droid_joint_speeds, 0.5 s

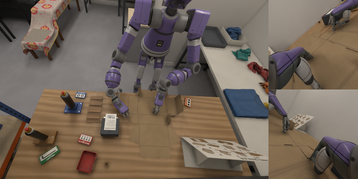R joints 47 24 -25 44 113 -46 -91, 576 -180 11, 29 42 -86, 65 58 50, 0, tips 21 44 80, 18 45 123, 6 43 75, -10 40 66. L joints 43 23 -60 96 4 -65 55, 463 34 14, 3 -1 -100, -99 14 -3, 96, tips 13 13 122, 21 -104 125, 3 -107 124, -12 -107 122. Torso joints 497. Base. Camera 922 -209 937, -54 5 -84, -9 99 12

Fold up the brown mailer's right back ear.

[-0.07, 0.14, -0.09, 0.42, -0.14, 0.13, 0.40, 1.00, 0.000, 0.000, 0.000, 0.000, -0.002, 0.000, 0.000, 0.000, 0.000, 0.000, 0.000, 0.000, 0.00, 0.00, 0.00, -0.01, 0.00, 0.00, 0.00, 0.00, 0.004, -0.002, 0.000, 0.002, -0.002, -0.002, 0.002, 0.001, 0.002, 0.000, 0.000, 0.000, 0.000, 0.000, 0.000, 0.000]
